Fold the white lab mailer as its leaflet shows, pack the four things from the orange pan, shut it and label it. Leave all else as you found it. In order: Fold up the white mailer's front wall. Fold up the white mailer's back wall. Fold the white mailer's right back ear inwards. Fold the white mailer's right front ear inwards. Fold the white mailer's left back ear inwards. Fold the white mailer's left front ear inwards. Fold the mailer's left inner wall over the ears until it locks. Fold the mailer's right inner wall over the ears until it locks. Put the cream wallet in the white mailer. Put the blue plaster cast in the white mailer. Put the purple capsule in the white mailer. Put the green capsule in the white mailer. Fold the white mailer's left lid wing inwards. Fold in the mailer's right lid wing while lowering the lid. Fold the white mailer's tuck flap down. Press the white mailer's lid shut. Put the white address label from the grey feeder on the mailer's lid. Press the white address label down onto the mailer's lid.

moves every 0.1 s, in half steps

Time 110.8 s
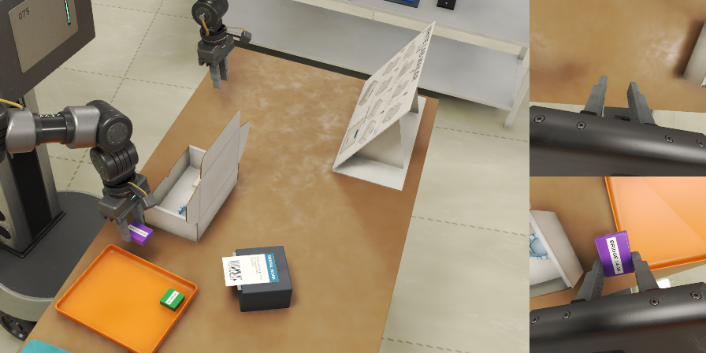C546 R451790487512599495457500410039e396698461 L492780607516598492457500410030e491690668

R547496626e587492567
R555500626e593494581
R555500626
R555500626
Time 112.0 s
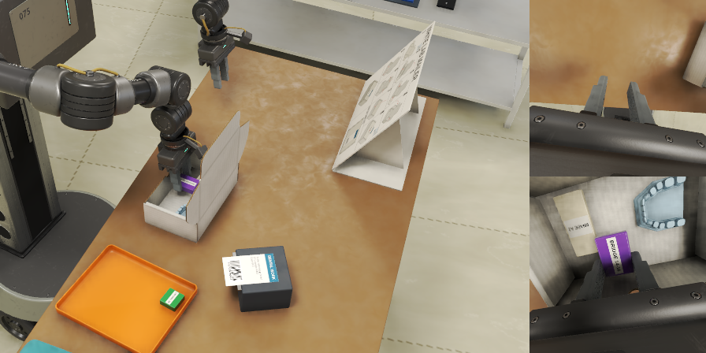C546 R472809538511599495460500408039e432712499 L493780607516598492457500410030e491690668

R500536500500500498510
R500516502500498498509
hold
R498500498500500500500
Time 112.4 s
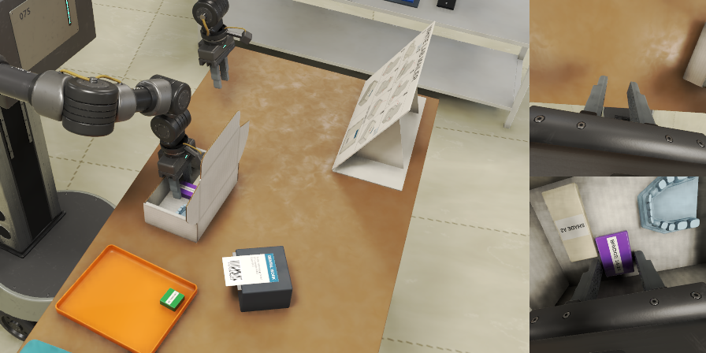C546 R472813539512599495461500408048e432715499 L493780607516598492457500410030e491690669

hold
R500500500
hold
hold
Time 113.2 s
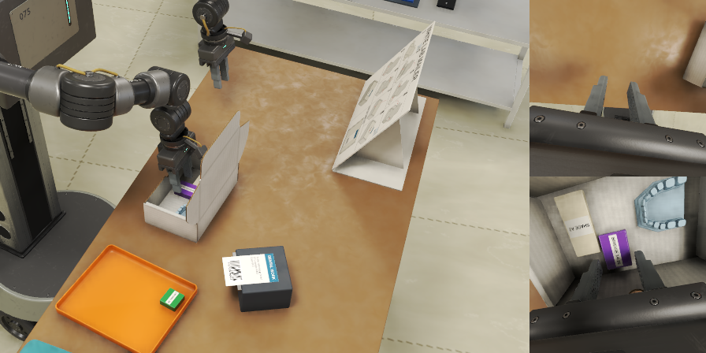C546 R472805538512599495461500408048e432711499 L493780607516598492457500410030e491690669

R492388488
R478414448
R461452406e443458419
R449484378e429478401
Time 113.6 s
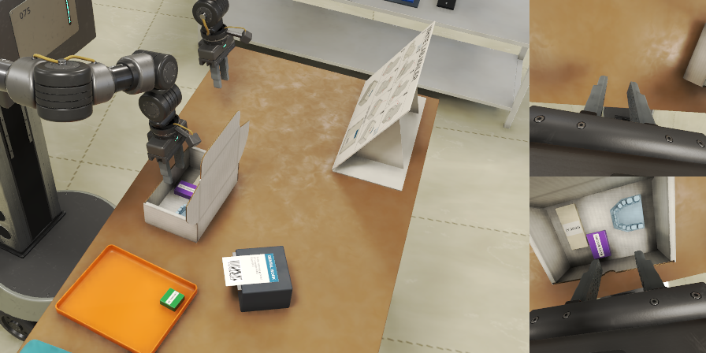C546 R467790526512599495461500408048e424699489 L493780608516598492457499410030e491690669

R445496372e421490399
R445500374e417498405
R445500376e413502413
R447500376e409502421
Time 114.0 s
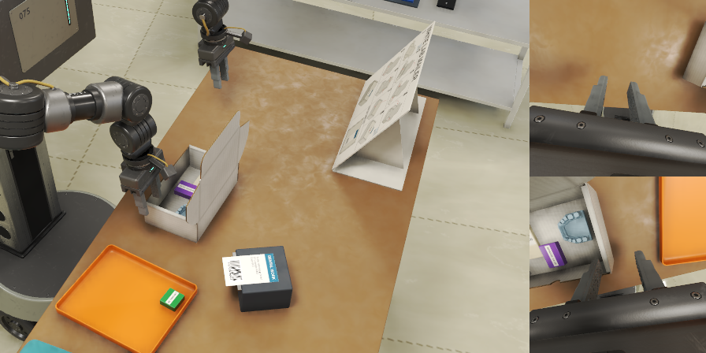C546 R456790500512599495461500408048e407697470 L493780607516598492457500410030e491690668

R453502372e411506431
R485510372500504500500e436510453
R521520376500506500500
R559530389498510500500
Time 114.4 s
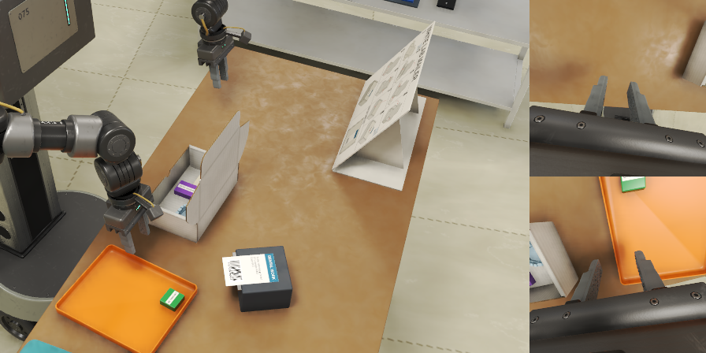C546 R455792475512599496458501409048e394700459 L492780607516598492457500410030e491690669

R583534401498510500500
R595536407498510500500
R589532413498510500500
R559522443
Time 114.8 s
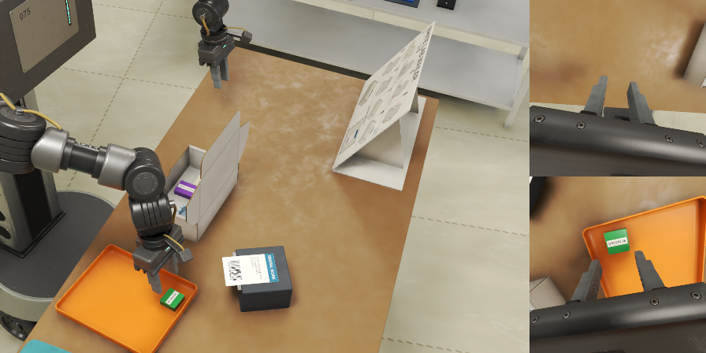C546 R472799456510599494452500412048e406708466 L493780607516598492457500410030e491690669

R526508480
hold
hold
hold
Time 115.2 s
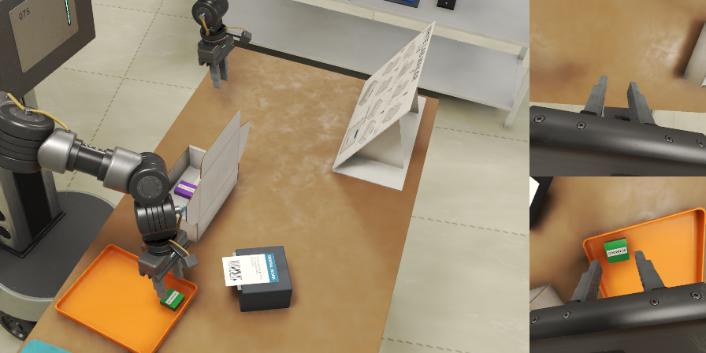C546 R473800455511599494452500412048e409709468 L493780607516598492457500410030e491690668

hold
hold
R502500502
R502500502
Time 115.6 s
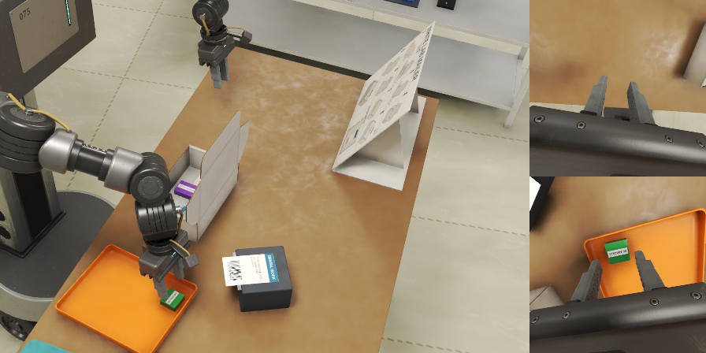C546 R474800455511599494452500412048e409709468 L493780607516598492457500410030e491690669

hold
hold
R498528500
R498554502
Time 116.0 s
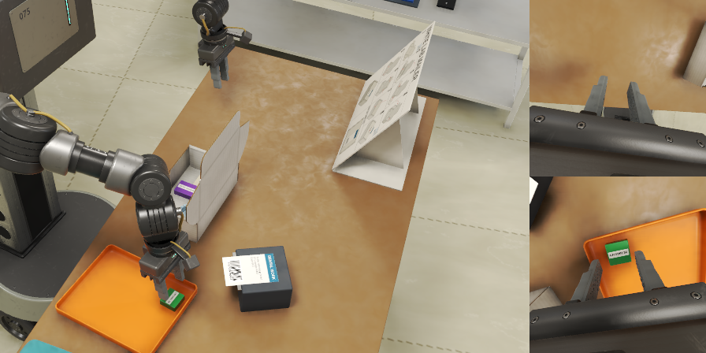C546 R474803456511599494452500412048e409710468 L493780607516598492457500410030e491690669

R496560502
R500540500
R500532500
R500528500
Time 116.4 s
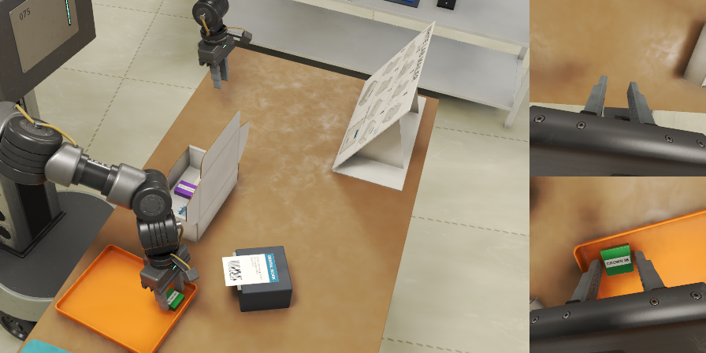C546 R474812456511599494452500412048e410717469 L493780607516598492457500410030e491690669

R500518500
R500506500
hold
R498500500500500500496
hold
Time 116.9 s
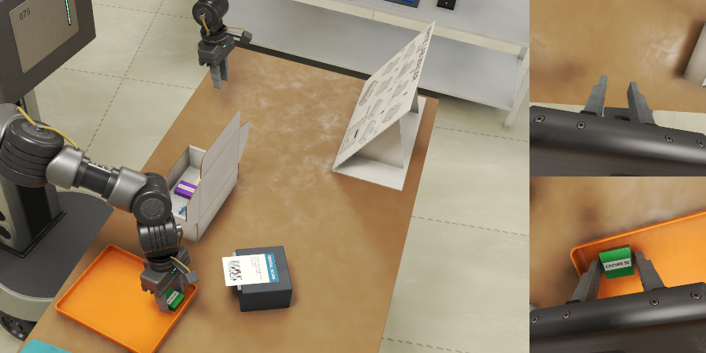C546 R474814456511599494452500412048e411719469 L493780607516598492457500410030e491690669

R500500500
R500500500500500500496
R500500500500500500496
R500500500500500500496
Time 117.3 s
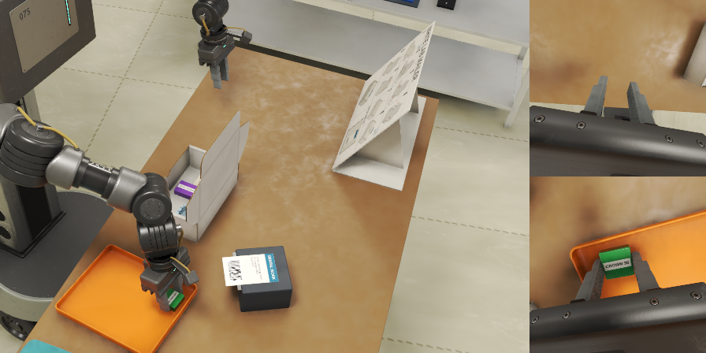C546 R474814456511599494452500412040e411719469 L493780607516598492457500410030e491690669

R500498500500500500496
hold
R500496502500500500496
R500478502
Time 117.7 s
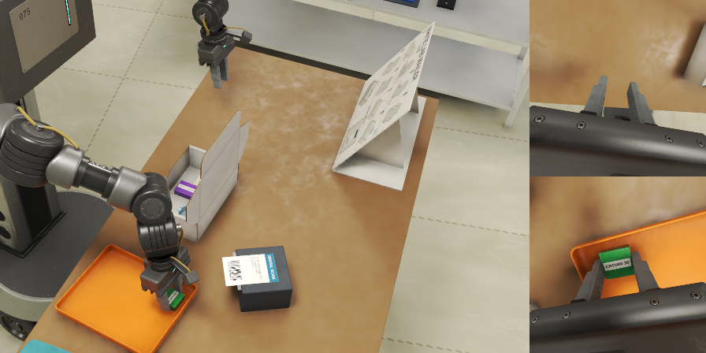C546 R474813456511599494452500412039e411718469 L493780607516598492457500410030e491690669

R500452500
R500428498
R498422500
R498446502
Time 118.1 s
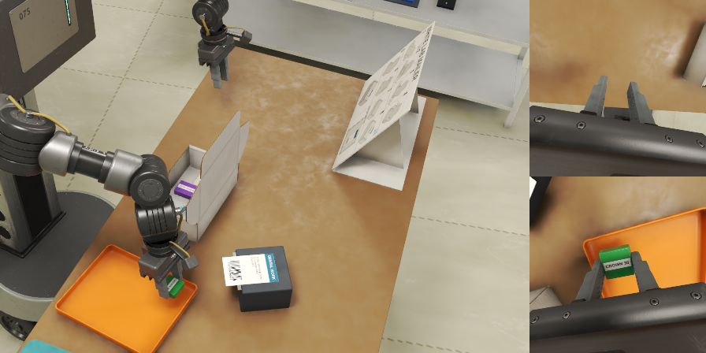C546 R474800456511599493452500412039e409711468 L493780607516598492457500410030e491690669

R500478502
hold
hold
hold
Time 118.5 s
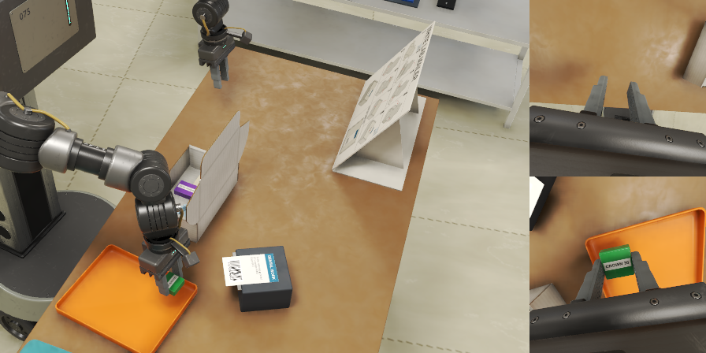C546 R474799456511599494452500412039e409709468 L493780607516598492457500410030e491690669

hold
hold
R498498500
hold
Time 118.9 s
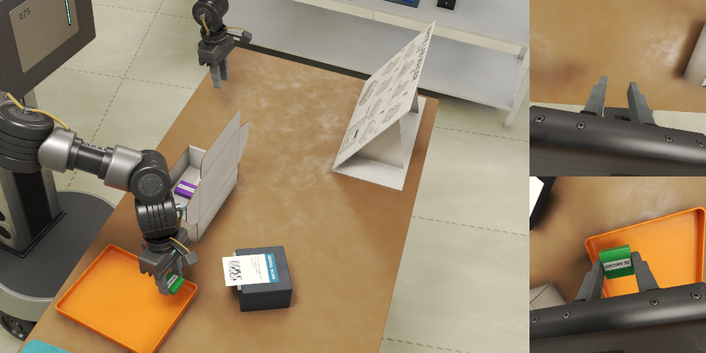C546 R474798456511599494452500412039e409709468 L493780607516598492457500410030e491690669

R498498498
Re498492500
hold
hold
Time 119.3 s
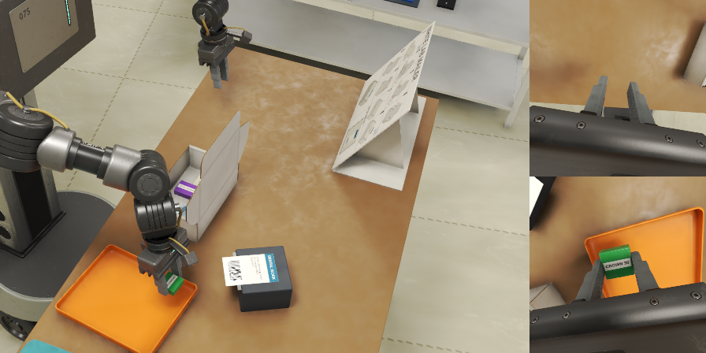C546 R473798456511599494452500412039e408708468 L493780607516598492457500410030e491690669

R464488538500496500500
R429476573500492500500e434464455
R407466593502490498500e424456453
R407466597502490500500
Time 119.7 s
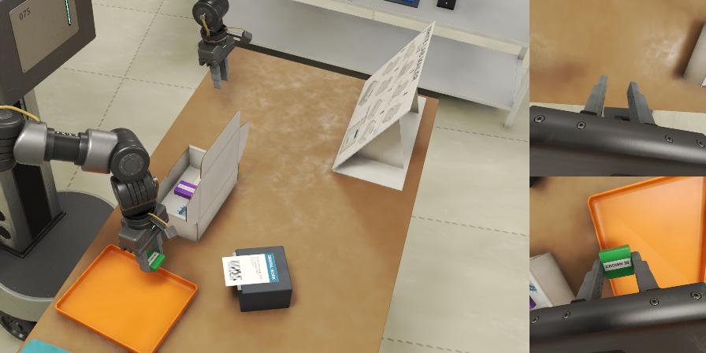C546 R460794469512599494456500410039e398703461 L493780607516598492457500410030e491690669

R425470605502490502500
R453476614502492502500
R493486620
R527494624500498502500
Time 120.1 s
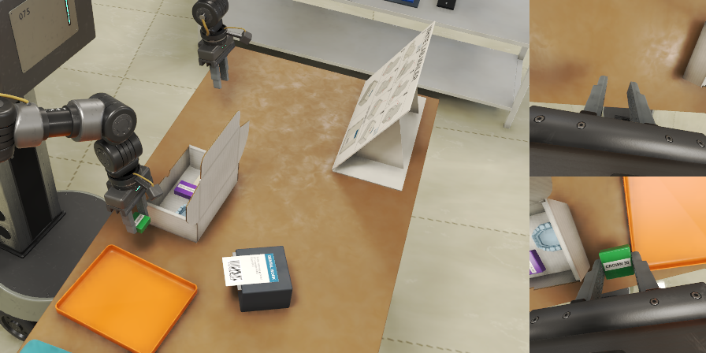C546 R453789492512599495460500408039e397698461 L493780607516598492457500410030e491690669

R547500626e593492575
R551504624
R545518608
R537540590
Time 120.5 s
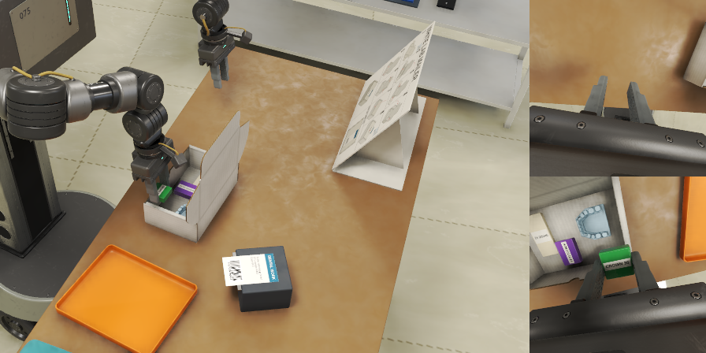C546 R463792516511599494461499408039e415698477 L493780608516598492457500410030e491690668

R522566552
R508582518
R500580500
R498566498
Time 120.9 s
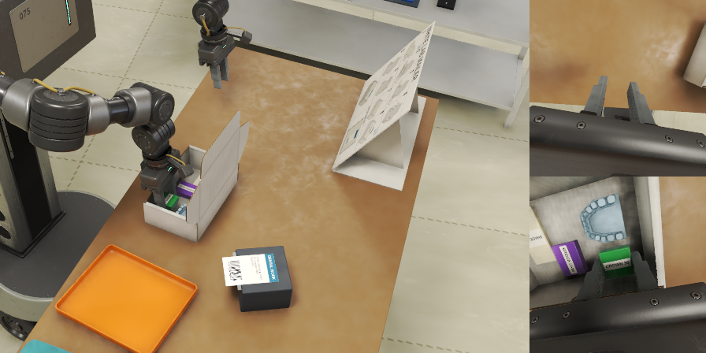C546 R465807520511599495461500408039e422709482 L493780607516598492457500410030e491690668

R498548500
R500534500500500500510e506518506
R500516500500500498509e502508502
R498506500e500502500
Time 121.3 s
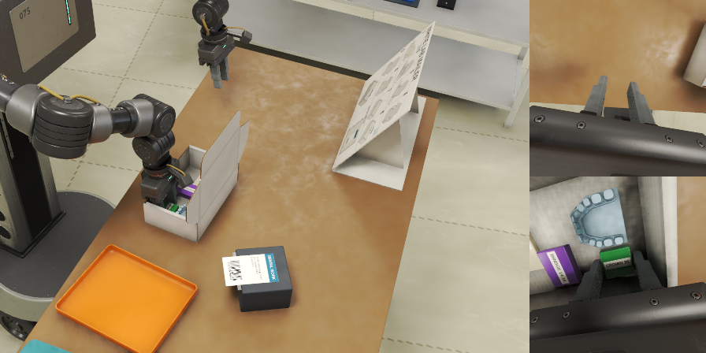C546 R465813520512599495461500408049e423714483 L493780607516598492457500410030e491690669

hold
hold
hold
hold
R500480500 L510502480486472514495
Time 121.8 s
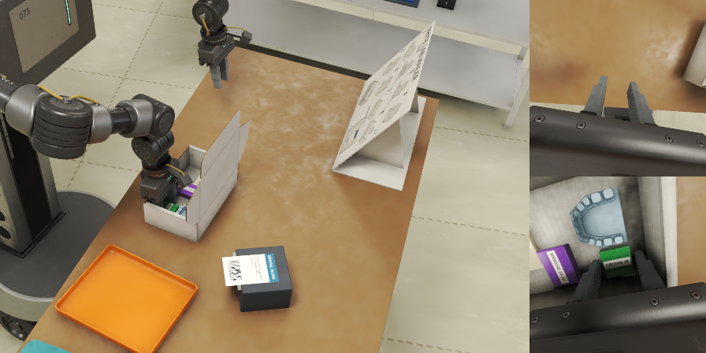C546 R464813520512599495461500408048e423714483 L493780607516598492457500410030e491690669

R500456500 L520502460470446526491
R502432500 L530504450460434536500
R502420500 L530504452460434538495
R500412500 L528502452464436542500
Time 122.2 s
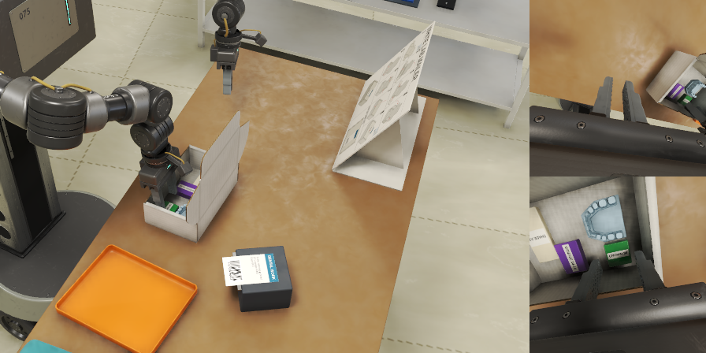C546 R465801520512599495461500408048e421706482 L498781599501596472499472404016e492699677

R500414494498500498488 L526500450466438546496
R500446468490500482500 L526500450470442552500e502548524
R505484442484500464480 L526500452472444556497
R507516432482500458500e462512454 L526498452473448560500
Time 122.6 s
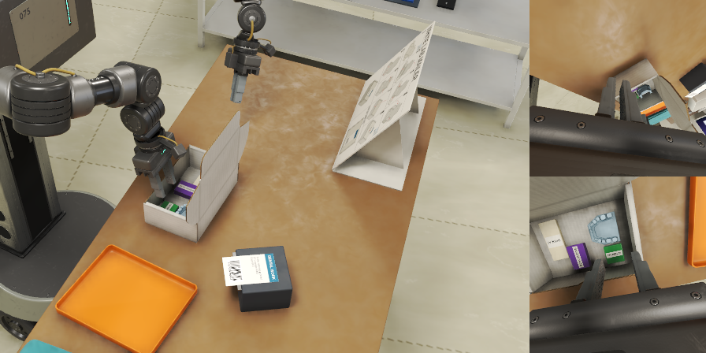C546 R465790515524596489461500408032e415699478 L503781589485585449549462422008e493709682

R511532436484500462495 L526498450475450562500
R514550458490500476500 L530498450477452566500
R518562480496500490497 L532498448481458566492
R520564492 L543498436485464560500
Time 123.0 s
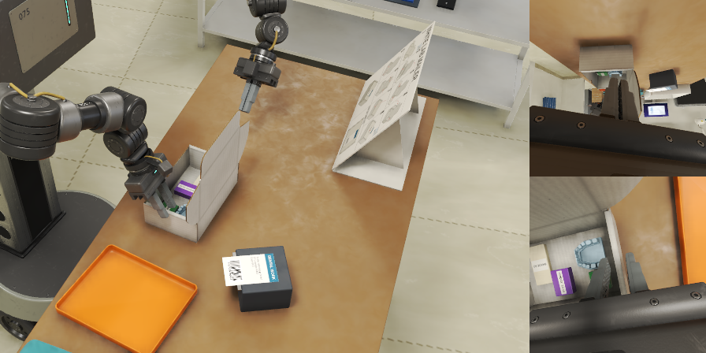C546 R468799505541589482461500408024e412707472 L509781579471565430584483449000e494722680

R516558494 L547498418490474548500
R508536494 L525498398494484528500
R502514496500500500476 L495498394498494510500
L483498428
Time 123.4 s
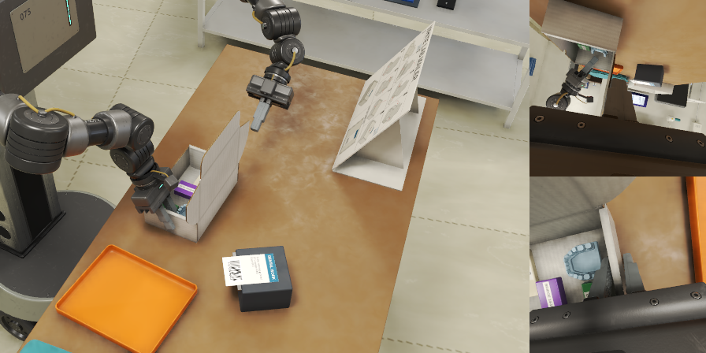C546 R470807504541589482461500408011e413713472 L515781560466554423592502461000e496729663

hold
L500500500
hold
hold
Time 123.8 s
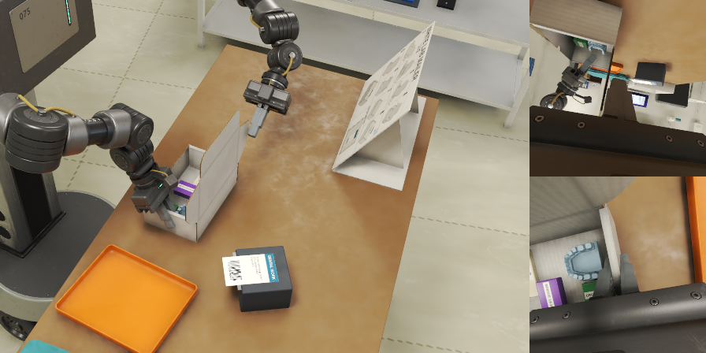C546 R470807505541589482461500408009e414713472 L514780557466554423592502461000e496730660

hold
hold
hold
hold
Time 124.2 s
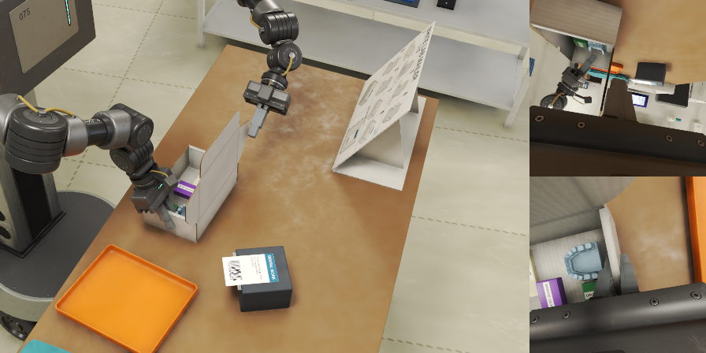C546 R470807505541589482461500408009e414713472 L514780556466555423592501461000e496730660

hold
L482498506
L464498510500500502512
L454498508
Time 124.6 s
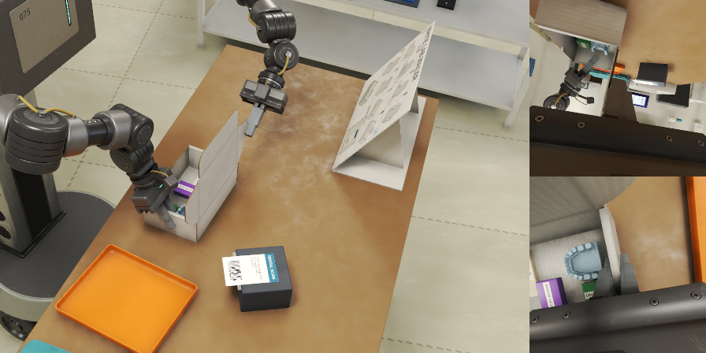C546 R470807504542589482461500408009e413713472 L510780557466555423592502461000e496730663

L456500500500500500533
L462500488500500500500e500502506
L468500474500500500533
L472498462
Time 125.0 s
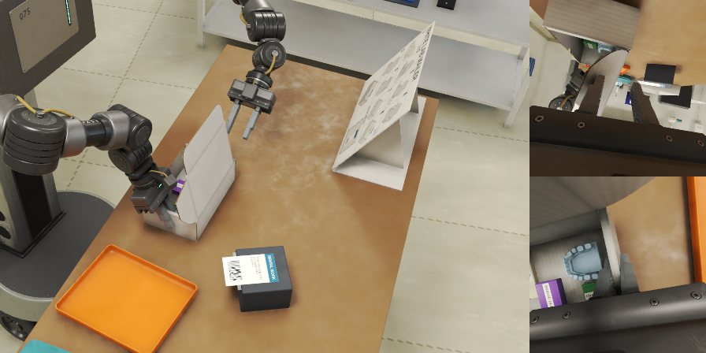C546 R470807505543589483462501407009e413713471 L503780556467555423592502461045e496731665

L478498458
L482498456
L486498454498500502484
L492500454
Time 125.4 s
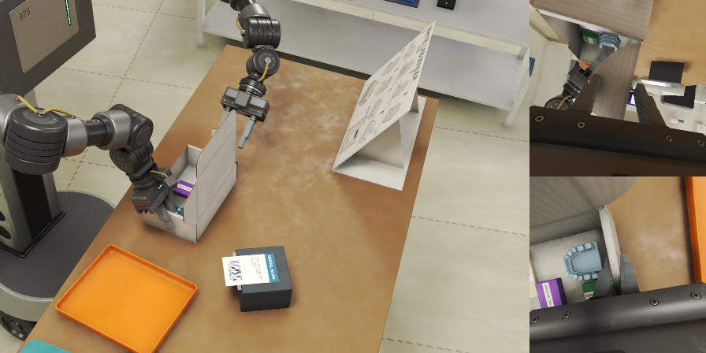C546 R470807504541589482460500408009e413713472 L500780547466555423592502461046e496732659

L498500454500500500466
L502500458
L504500464
L504500478
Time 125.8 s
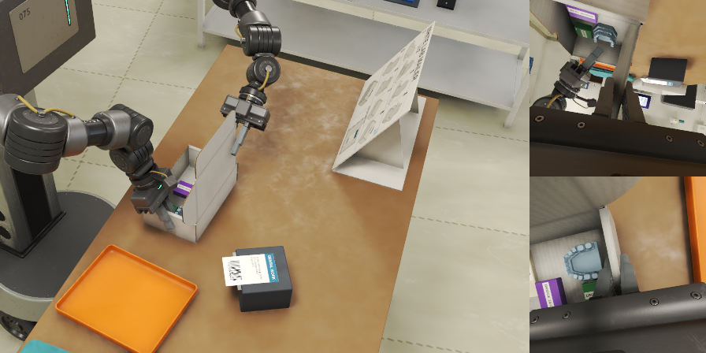C546 R470807504541589482460500408009e413713472 L500780539466555423592502461013e496732650

L502500490
hold
L500500500500500500494
L498500500500500500494
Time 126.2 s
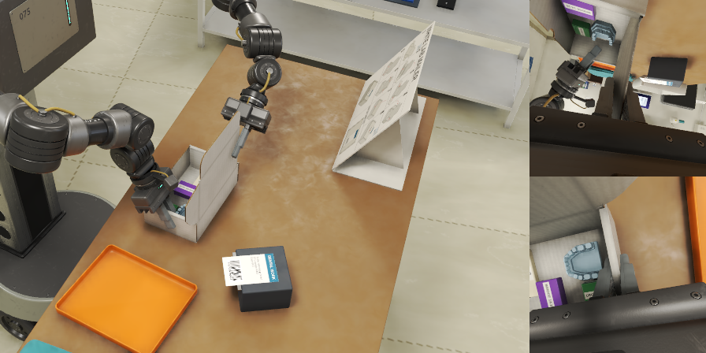C546 R470807504541589482460500408009e414713472 L501780538466555423592502461013e496732649

L498500500500500500494
L498498500500500500491
hold
hold
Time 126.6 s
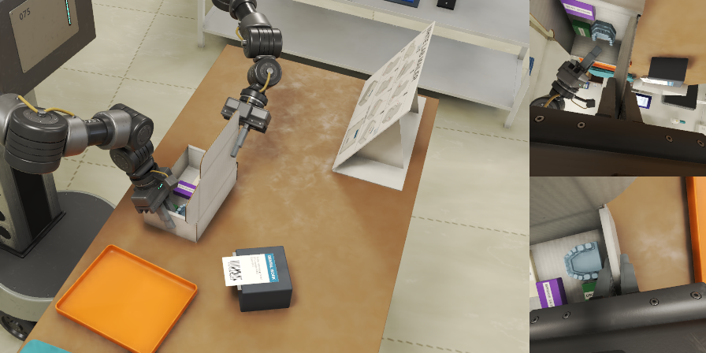C546 R470807505541589482461500408009e413713472 L500780538466555424592502460008e496732649

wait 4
R500498502500500500515
hold
hold
hold
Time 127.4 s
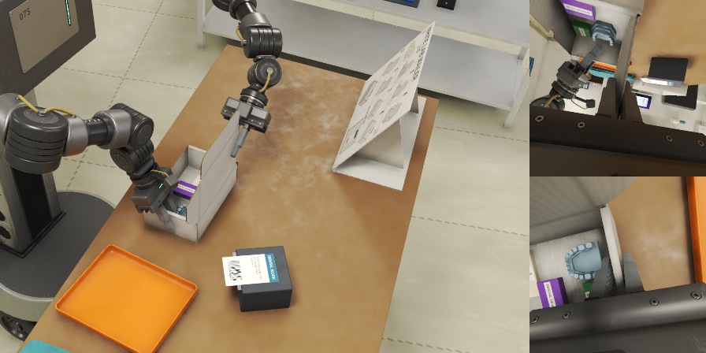C546 R470807505541589482461500408024e414713472 L500780538466555424592502460008e496732649

L498500500
R498500498
R486476502502500500500
R466432508506500498500e476444486
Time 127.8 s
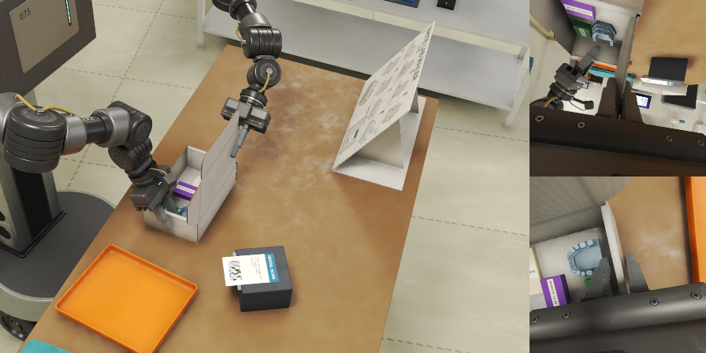C546 R469804505541589483461501408024e413712472 L500780538466555423592502461008e496732649

R456408496520498498491
R456416468542496500500
R473438436560494505484
R491446414566490507500
